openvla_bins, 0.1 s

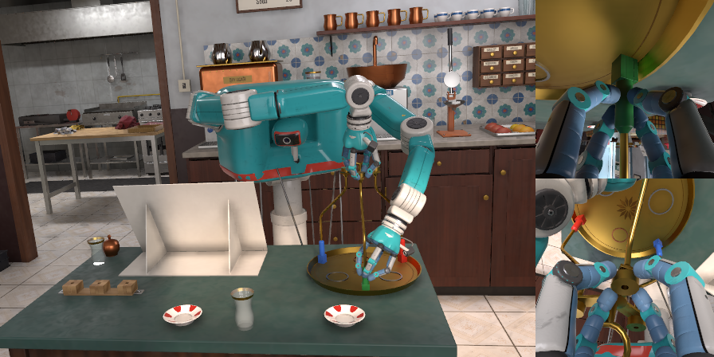R 238 -16 1294, 11 89 44, -82 -17 54, 24, tips 0 -19 123, 20 0 123, 0 19 123, -19 0 123. L 247 239 1264, -51 86 -6, 82 46 -33, 11, tips 0 13 123, 15 0 123, 0 -12 124, -12 0 122. Base. Camera 575, -7 -97 -22

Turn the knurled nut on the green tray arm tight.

128 128 128 131 145 137 40 128 128 128 128 128 128 128 128 128 128 128 128 128 128 128 128 128 128 0 128 128 128 128 128 128 128 127 128 128 128 128 128 128 128
